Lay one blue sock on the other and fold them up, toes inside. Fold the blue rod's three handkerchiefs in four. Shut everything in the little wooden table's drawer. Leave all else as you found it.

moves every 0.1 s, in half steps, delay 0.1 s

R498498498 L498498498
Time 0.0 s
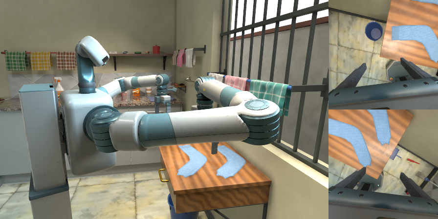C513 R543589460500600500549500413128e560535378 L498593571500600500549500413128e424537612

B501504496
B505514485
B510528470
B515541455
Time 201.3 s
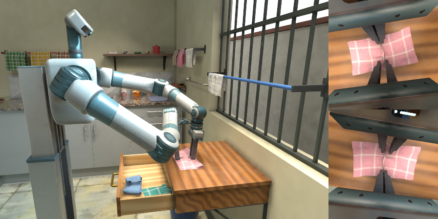C513 R519634522516599503516500401003e498577437 L540634525489599498485500599016e493539586

L496506501502500500494
L496506501502500500494
hold
hold
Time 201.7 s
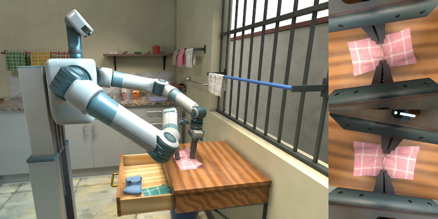C513 R519634522516599503516500401003e498577437 L540634525490599499485500599003e494539586

L496508501
hold
hold
hold
L496506501
hold
hold
L496508499
hold
hold
hold
L496506501
hold
L496508501
hold
hold
hold
L496506501
hold
hold
L496508499
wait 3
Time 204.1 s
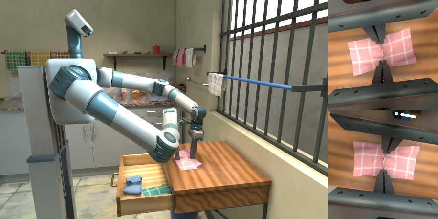C513 R519634522516599503516500401003e498577437 L540634525490599499485500599003e494539586

hold
L496506501
hold
L496508501
hold
hold
L496506501
hold
hold
L496508499
hold
hold
hold
L496506501
hold
L496508501
hold
hold
hold
L496506501
hold
hold
L496508499
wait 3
R498496498 L496500501
R498488498 L496492501
R498472500500500498500 L496476501
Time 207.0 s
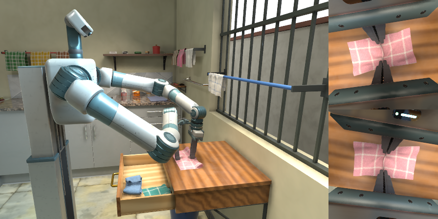C513 R519634522516599503516500401003e498577437 L540634525490599499485500599003e494539586

R496454499 L496458501498500502495
R494438501 L496438501
R494428501500502498500e528454504 L494426501498498500500
R492420501e540430500 L491418503
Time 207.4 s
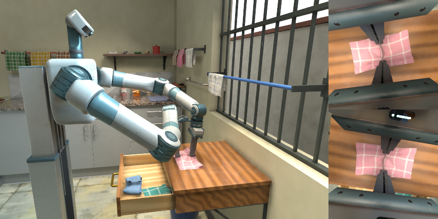C513 R519630522517598503516500401003e499576436 L540631525489599499485500599002e494537588

R489416502501502496500e550408502 L489416504
R483412505501500496500e548404506 L485412508500500498500
R478408511501500494500e547396512 L478408511
R471410518501500494500e546388519 L471410518501500496500
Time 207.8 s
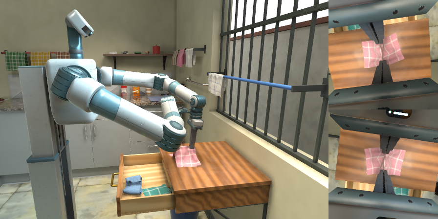C513 R518616522519598503515500401003e506564436 L539617525490599498484501599002e494530592

R464418521501500494500e538400526 L464418521
R460436522501500494500e529414531 L458434522501500496500
R456456523499500494500e523430534 L456452523
R452474525501500494500e512458536 L452472525501500496500
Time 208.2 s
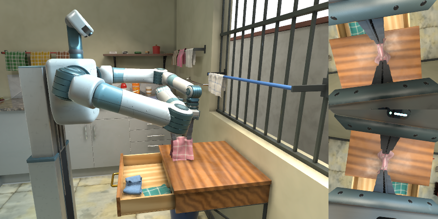C513 R514604525522597504515500401003e512549440 L534604528492600498484501599002e492521599

R445488526501500494500e507474544 L447486526501500496500
R439494529501500494500e506472550 L438494531501500494500
R430498531501500494500e505472558 L430498531501500494500
R424498534501500494500e503470567 L423498536503500494500
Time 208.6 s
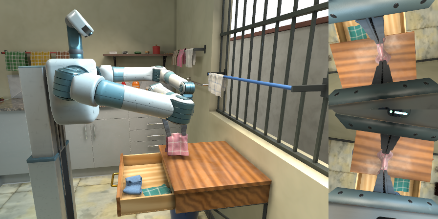C513 R507601528526597504515500401003e514542446 L528601532494600498484501599002e490518607

R417498537501500494500e502464577 L417498537503500494500
R415498537501500494500e499468581 L415500537501500494500
R415498537501500494500e496460588 L413498537501500494500
R417498537501500494500e491460592 L417498537501500494500
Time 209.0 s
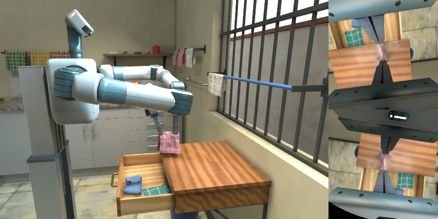C513 R495600534529595504515500401003e515537457 L515601538498600499484500599002e485517616

R419498538501500494500e487468591 L419498538
R425500537501500494500e484466591 L423500536501500496500
R430502535e483464584 L429502537501500496500
R434512536501500496500e479478582 L433512538503500496500
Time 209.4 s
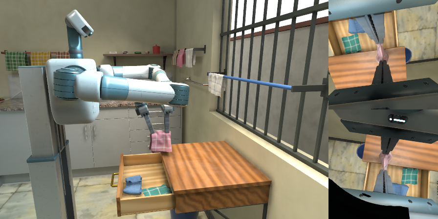C513 R484600540532594505515500401003e513532472 L504601543501600499484501599002e480516624

R435524536 L435526536
R440544535 L437544537502500498500
R446556534500500498500 L444556534e472536536
R457566528 L457564528500500498500e478538525
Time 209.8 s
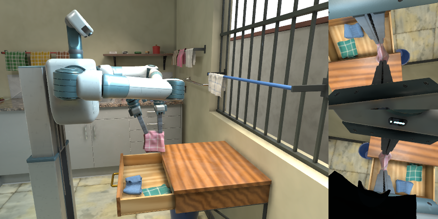C513 R473604546534594505515500401003e509530485 L493604550503600500484500599002e476518631

R468568521 L468568521
R480572513 L480572513
R489572506 L489574506
R496572501 L495572503
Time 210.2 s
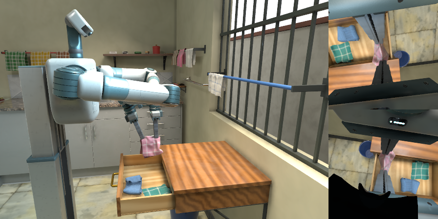C513 R467614551535593505515499401003e505538491 L487615554504600500484500599002e472524634

R498566502 L498566500
R498552500 L498552500
R498538498e493536491 L498536500
Re495528491 L498522498
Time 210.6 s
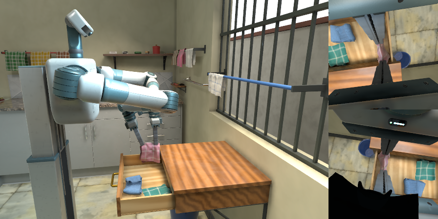C513 R467625551535594505515499401003e503545491 L487625555504600500484500599002e472531634

L498510498
R498502498
hold
hold
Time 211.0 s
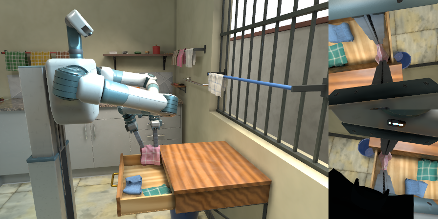C513 R467627551535594505515500401003e503548490 L487628555504600500484500599002e472533634

hold
hold
hold
R496498497500500498500 L499498496
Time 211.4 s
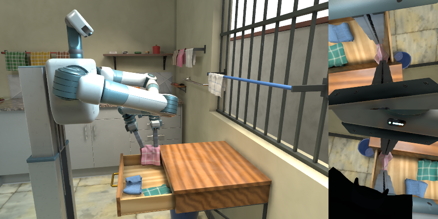C513 R467628551535594505515500401003e503549490 L487628555504600500484500599002e472533634

hold
hold
R499500496
hold
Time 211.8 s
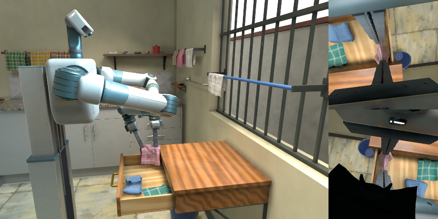C513 R467628551536593505515500401003e503549491 L487628554504600500484500599002e472533633

hold
R498498498
hold
hold
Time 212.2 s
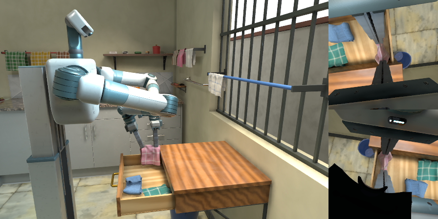C513 R467628551536593505515500401003e503549491 L487628554504600500484500599002e472533633

hold
hold
hold
hold
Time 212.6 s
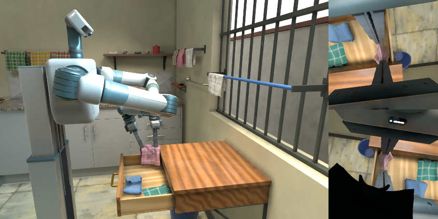C513 R467628551536593505515500401003e502549491 L487628554504600500484500599002e472533633

hold
hold
hold
R499498494 L499498494
R502498488 L500496490
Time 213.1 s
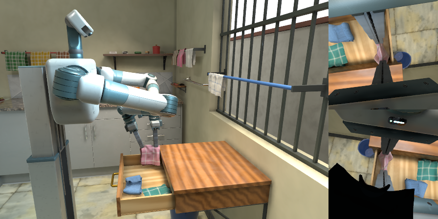C513 R467628551536593505515500401003e502549491 L487628554504600500484500599002e472533633

R503498478 L501496478500500498500
R505496468 L503494468
R507496457 L505494456
R508494449502498500500 L508492451
